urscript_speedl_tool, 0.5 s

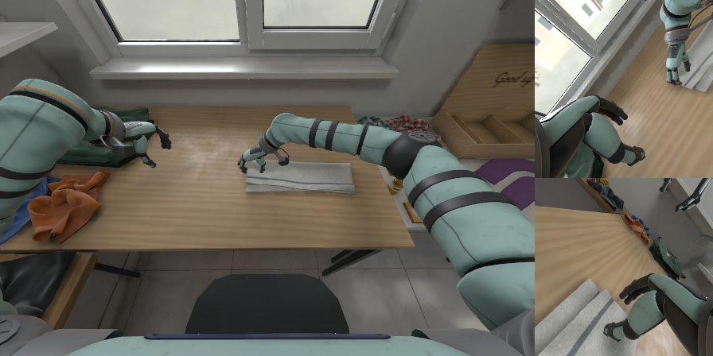R -49 495 383, 0 100 -1, -100 0 3, 45, tips 13 11 105, 18 68 105, 3 67 105. L -269 330 306, 0 100 0, -21 0 -98, 50, tips 13 -8 104, 18 -71 105, 4 -71 106. Base. Head 0 49. Camera 1382, 0 82 58, 100 0 0

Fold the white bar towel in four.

speedl(in_tool([-0.001, 0.000, 0.042, 0.00, 0.00, 0.00]), a=5) # right
rq_move(114) # right
set_thumb([0.000, 0.000, 0.000]) # right
set_index([0.000, 0.000, 0.000]) # right
set_middle([0.000, 0.000, 0.000]) # right
speedl(in_tool([0.000, 0.000, 0.000, 0.00, 0.00, 0.00]), a=5) # left
rq_move(97) # left
set_thumb([0.000, 0.000, 0.000]) # left
set_index([0.000, 0.000, 0.000]) # left
set_middle([0.000, 0.000, 0.000]) # left
set_base([0.000, 0.000, 0.000])
set_head([0.00, 0.00])
